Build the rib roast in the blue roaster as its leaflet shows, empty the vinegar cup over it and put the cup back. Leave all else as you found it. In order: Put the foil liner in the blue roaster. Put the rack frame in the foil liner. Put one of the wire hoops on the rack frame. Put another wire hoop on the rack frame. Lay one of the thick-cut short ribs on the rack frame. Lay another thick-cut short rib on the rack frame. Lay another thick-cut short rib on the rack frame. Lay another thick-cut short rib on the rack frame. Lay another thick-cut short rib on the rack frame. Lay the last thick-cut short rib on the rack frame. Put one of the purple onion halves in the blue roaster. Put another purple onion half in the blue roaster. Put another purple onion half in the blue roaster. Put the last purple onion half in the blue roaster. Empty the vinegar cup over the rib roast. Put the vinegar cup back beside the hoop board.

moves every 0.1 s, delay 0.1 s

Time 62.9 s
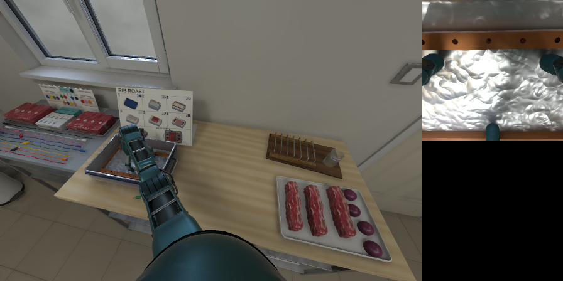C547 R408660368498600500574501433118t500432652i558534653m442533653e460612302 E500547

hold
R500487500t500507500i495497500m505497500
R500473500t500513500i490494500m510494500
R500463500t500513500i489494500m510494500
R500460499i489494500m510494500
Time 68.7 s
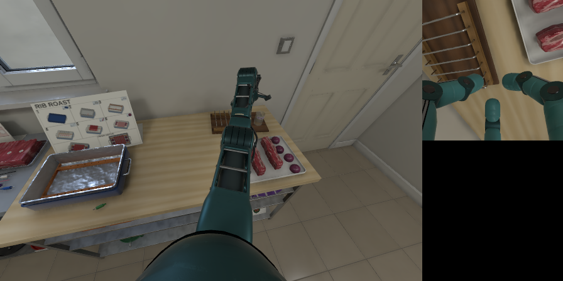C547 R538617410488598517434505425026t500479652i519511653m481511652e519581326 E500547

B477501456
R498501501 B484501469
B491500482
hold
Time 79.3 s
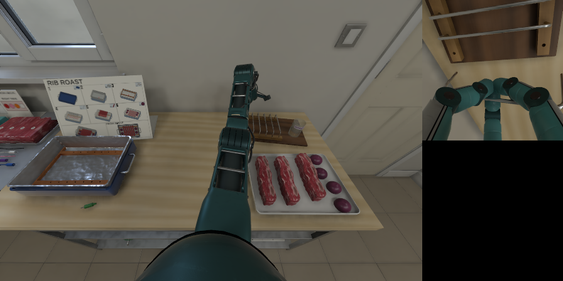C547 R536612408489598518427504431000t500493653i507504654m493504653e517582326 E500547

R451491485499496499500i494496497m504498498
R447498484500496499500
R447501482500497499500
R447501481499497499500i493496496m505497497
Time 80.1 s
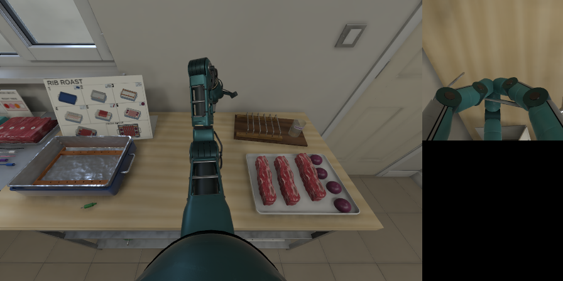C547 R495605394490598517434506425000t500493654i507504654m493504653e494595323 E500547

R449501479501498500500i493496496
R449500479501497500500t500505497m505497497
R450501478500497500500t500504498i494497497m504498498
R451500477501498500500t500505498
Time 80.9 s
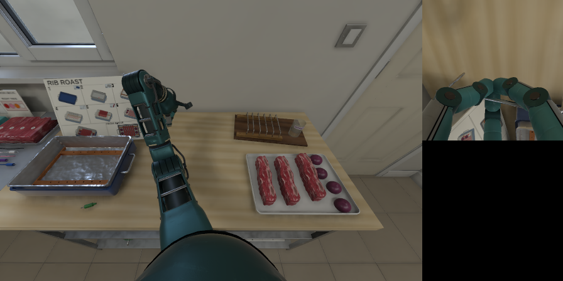C547 R452605375488597520439509421000t500493654i507504654m493504653e467602313 E500547

R452500475502498502500
R452500474502498502500
R452500474502498502500t500504498
R452500473502498502500
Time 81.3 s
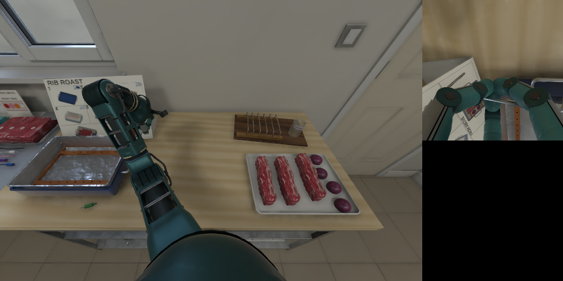C547 R431605364485596522441510420000t500493654i507504654m493504653e454603304 E500547

R453500473502498503500
R454500472501498503500
R454501472500499503500
R455504472500499503500
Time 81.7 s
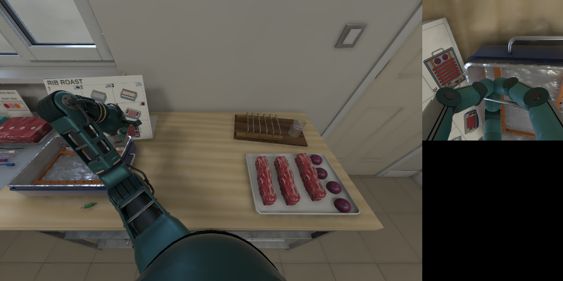C547 R411605353481595524443510418000t500493654i507504654m493504653e443602295 E500547

R462515477497501502500
R474532485493504500500
R486540493490505499500
R495538498491505499500
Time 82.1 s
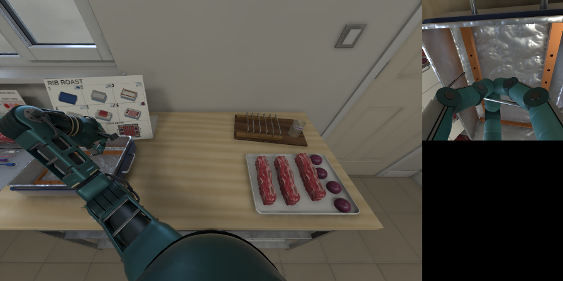C547 R395612343480596521441505419000t500493654i507504654m493504653e437600288 E500547

R500525500494504499500
R501511500
hold
hold
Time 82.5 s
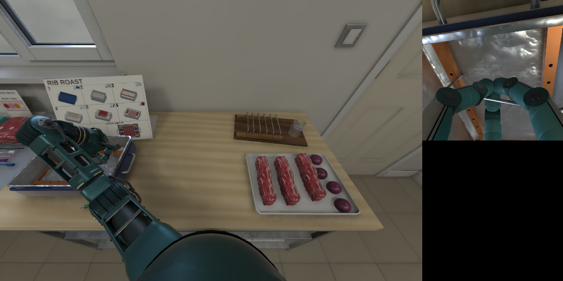C547 R393624342483598512437499423000t500493654i507504654m493504653e438602288 E500547

hold
R500500500m498501500
hold
hold
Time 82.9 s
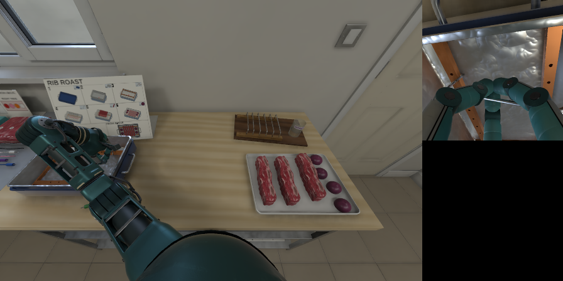C547 R393624342483598513437499422000t500493654i507504654m492505654e438602288 E500547

Rm499501500
hold
hold
hold
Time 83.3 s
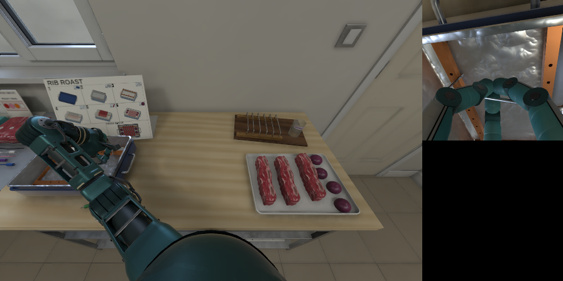C547 R393624342483598513437499422001t500493654i507504654m490506654e438602288 E500547

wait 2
R500493500
R500487501
R498486503500500498500
R495490506500500496500m500500499
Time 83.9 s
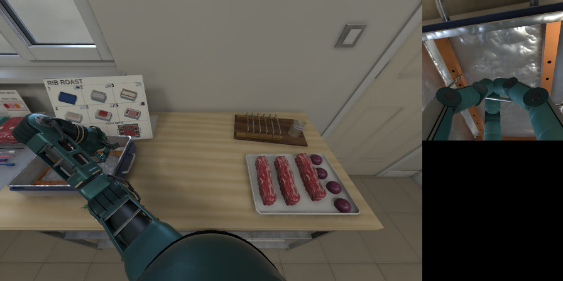C547 R393621342483598513437499422001t500493654i507504654m490506654e437600289 E500547

R492494509500499494500
R492498510500499494500
R495503506500500496500m501499499
R498507502
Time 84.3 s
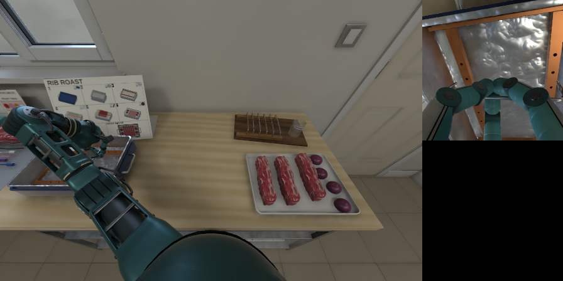C547 R391618345490599512438503422001t500493654i507504654m490506653e434591290 E500547

R500507498
R500506495m502499499
R499506494m503498499
R499506494
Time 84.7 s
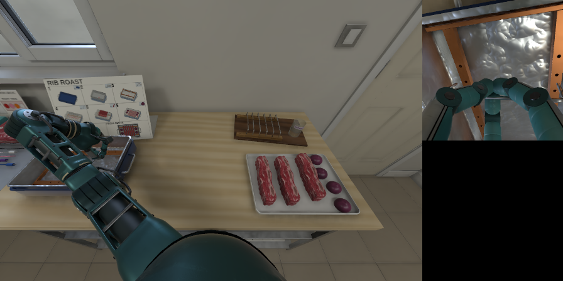C547 R390621345491599512437504422001t500493654i507504654m490506653e434591290 E500547

R499505495
R499506495
R499507495
R498506495
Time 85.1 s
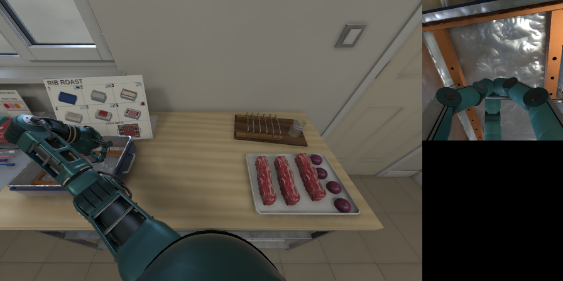C547 R390624343491599512437504422000t500493654i507504654m491505653e434594288 E500547

R498505496m501500500
R499504498
R500503499
R500501500m500500499
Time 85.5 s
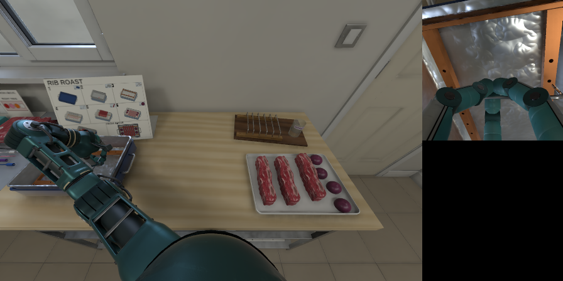C547 R389626341491599512437504422000t500493654i507504654m491505653e434595287 E500547

R500497500
R500494500
R500491500
R500490500
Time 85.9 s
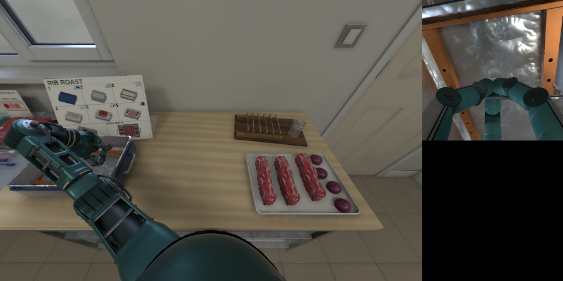C547 R389625341491599512437504422001t500493654i507504654m490506653e434595287 E500547

R500493500
hold
hold
hold
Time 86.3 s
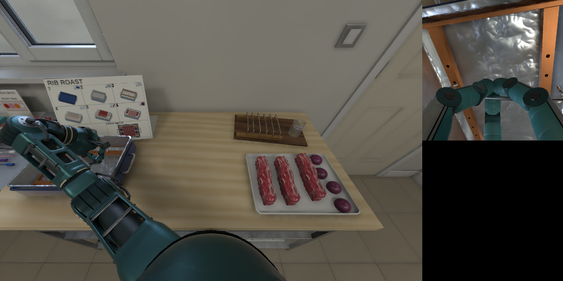C547 R389622341491599512437504422001t500493654i507504654m490506652e433593287 E500547

Rm502499500
hold
hold
hold
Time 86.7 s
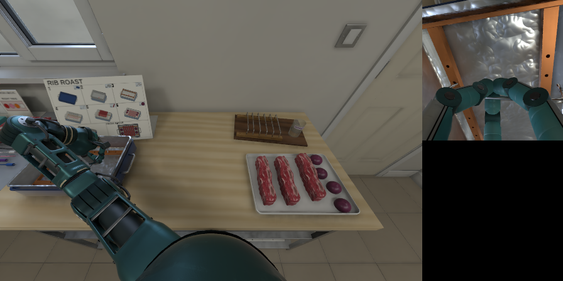C547 R389623341491599512437504422000t500493654i507504654m491505653e433593287 E500547

hold
hold
hold
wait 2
R505501499503501500500
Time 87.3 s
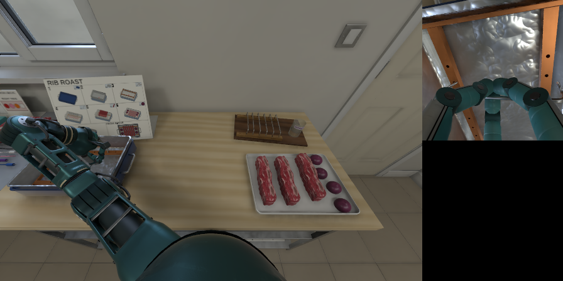C547 R389623341491599512437504422000t500493654i507504654m491505653e433594287 E500547

R510502499507502500500
R512503498509502500500
R512503498509502500500
R512503498508502500500
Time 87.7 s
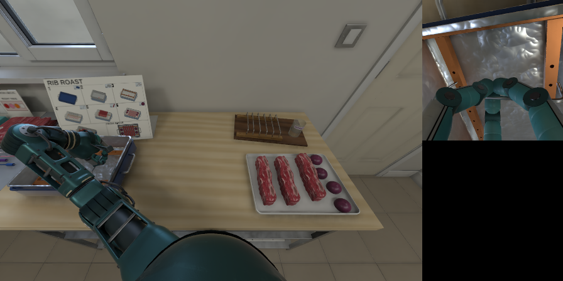C547 R392623341491597521436510424000t500493654i507504654m491505653e435600285 E500547

R510503499507502499500
R506502500504501499500
hold
hold
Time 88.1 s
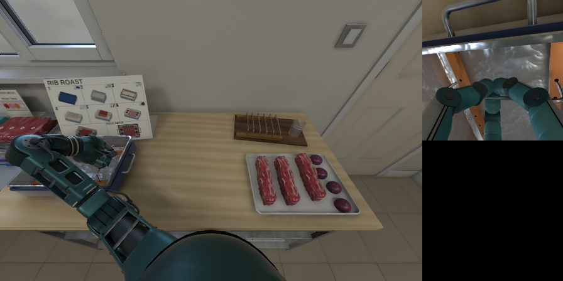C547 R396624341492595530434518427000t500493654i507504654m491505653e437607282 E500547

R500500500500500500500
hold
R500502499
R500504499
R499504500
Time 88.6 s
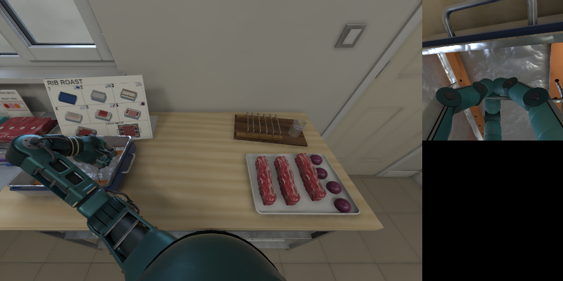C547 R396625341492595530434518427000t500493654i507504654m491505653e437608281 E500547

R498503500
R498503500
R498503500
R498503500
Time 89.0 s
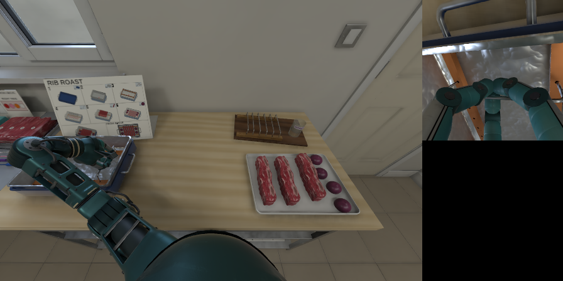C547 R396626341492595530434518427000t500493654i507504654m491505653e437608281 E500547

R498502500
R497502500
R497503500
R497504499
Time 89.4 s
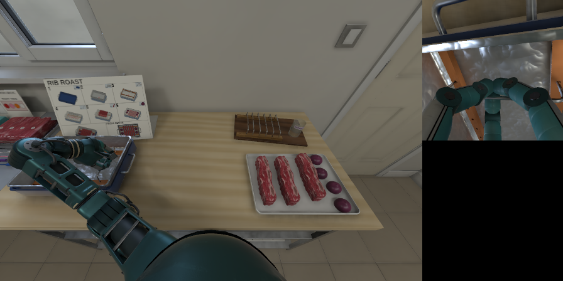C547 R394628341492595530434518427000t500493654i507504654m491505653e437608281 E500547

R497503499m503498499
R498503500
R499503501
Rm503498499
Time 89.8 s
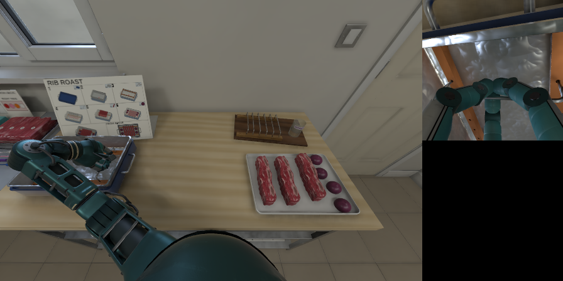C547 R393629340492595530434518427000t500493654i507504654m491505653e437608281 E500547

R500501500
Rm502499499
Rm501499499
Rt500499498i500500498
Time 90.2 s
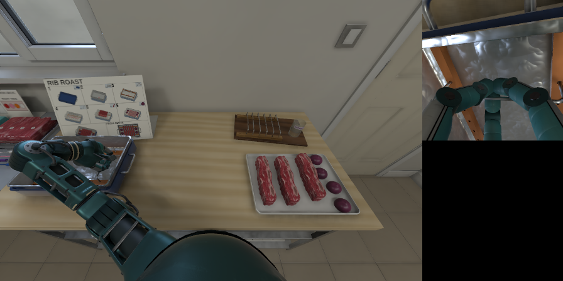C547 R393630341492595530434518427000t500493654i507504654m492505653e437608281 E500547

R500499500t500493498i505503498m497502499
Rt500488499i509505499m492505500
Rt500488500i511506500m490506500
Ri508505500
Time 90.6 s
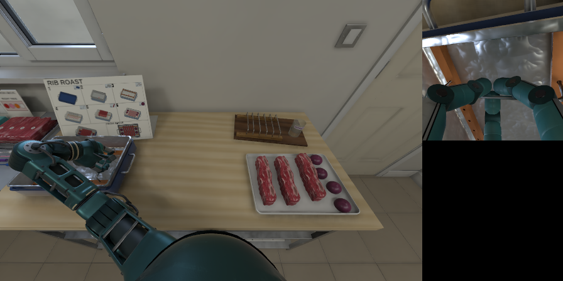C547 R393630341492595530434518427008t500487652i510506652m490506652e437608281 E500547

Rt500496500
hold
hold
hold
R500499500
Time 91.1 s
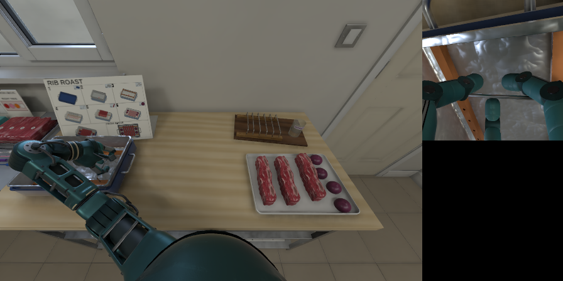C547 R393630341492595530434518427026t500479652i518511652m482511653e437608281 E500547

R500498500
R501498500
R501497500
R501496500
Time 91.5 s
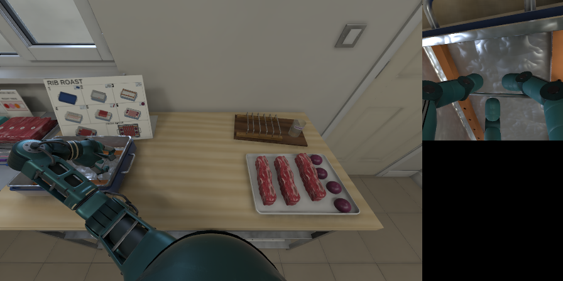C547 R393629340492595530434518427026t500479652i518511652m482511653e437608281 E500547

R501494500
R501492500
R501487500
R503476501
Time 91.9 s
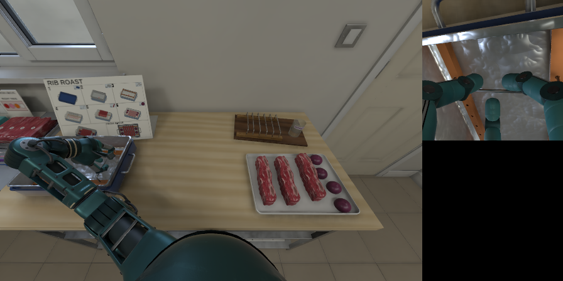C547 R393626340492595530434518427026t500479652i518511652m482511653e436607281 E500547

R507467504501499500500
R521469513499499499500
R535478521497499498500
R544489527497498498500
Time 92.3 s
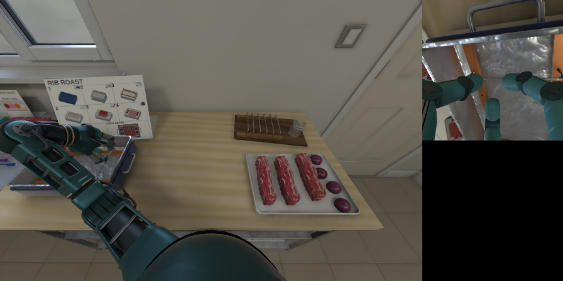C547 R400614344493595530435518426026t500479652i518511652m482511653e436602285 E500547

R547497528496498498500
R548500528496499497500
R547500527496499498500
R547500527496499498500
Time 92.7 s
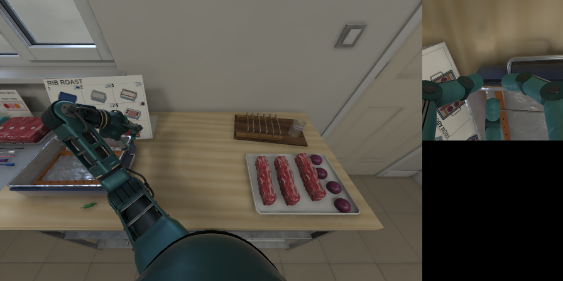C547 R420612356495597524437516424026t500479652i518511652m482511653e444604294 E500547

R549499527497499499500
R549499526497499499500
R549500525497499499500
R549500525497500500500
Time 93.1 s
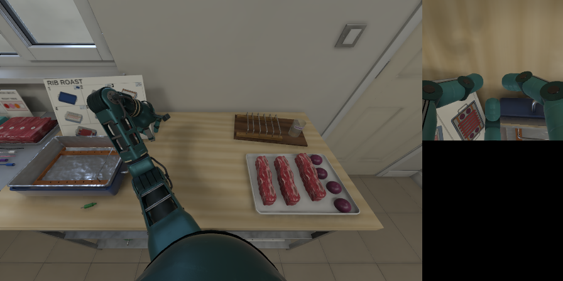C547 R438612366496598519439513422026t500479652i518511652m482511653e456606304 E500547

R550500524498500500500
R550499524498500500500
R550499523498500500500
R550500522498500501500
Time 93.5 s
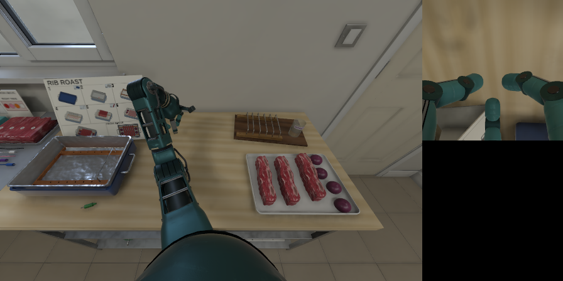C547 R462612377496599515439509421026t500479652i518511652m482511653e469605312 E500547

R550500522
R551499522500500501500
R551499521500500501500
R551500520500500502500
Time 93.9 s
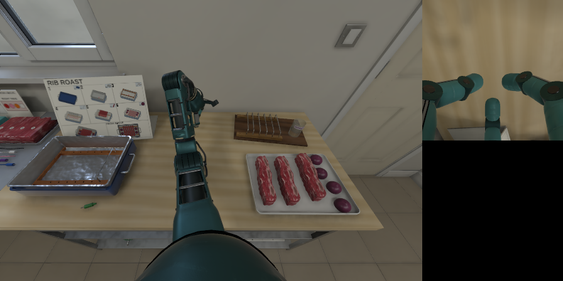C547 R484612387495599513439507421026t500479652i518511652m482511653e484602319 E500547

R551500520
R552500519500501501500
R552499518501501502500
R552499518502502502500
